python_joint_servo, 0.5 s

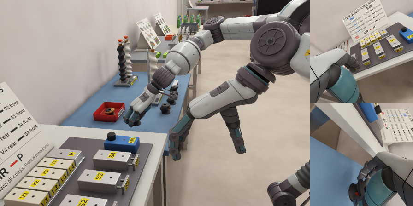R joints 107 61 -103 107 34 -37 18, 772 -295 76, 37 -33 -87, 66 75 0, 39, tips 22 28 153, 34 90 155, 9 86 154. L joints 76 87 -38 139 66 -75 54, 543 345 329, 0 0 -100, -100 0 0, 119, tips 22 14 152, 30 -130 154, 6 -130 154. Torso joints 421. Base. Camera 649 850 664, 2 -92 -40, -100 0 -4
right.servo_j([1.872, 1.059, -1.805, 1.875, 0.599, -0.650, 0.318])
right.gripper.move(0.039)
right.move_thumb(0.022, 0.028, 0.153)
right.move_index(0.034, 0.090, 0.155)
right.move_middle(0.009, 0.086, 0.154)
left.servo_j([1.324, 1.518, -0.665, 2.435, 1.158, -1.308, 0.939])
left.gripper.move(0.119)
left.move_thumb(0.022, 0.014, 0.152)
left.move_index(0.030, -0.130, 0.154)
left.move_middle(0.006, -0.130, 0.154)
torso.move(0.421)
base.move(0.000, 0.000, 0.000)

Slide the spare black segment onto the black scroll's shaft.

right.servo_j([2.014, 1.205, -1.783, 1.952, 0.786, -0.755, 0.218])
right.gripper.move(0.024)
right.move_thumb(0.023, 0.039, 0.151)
right.move_index(0.033, 0.082, 0.153)
right.move_middle(0.009, 0.080, 0.153)
left.servo_j([1.322, 1.520, -0.666, 2.435, 1.157, -1.305, 0.940])
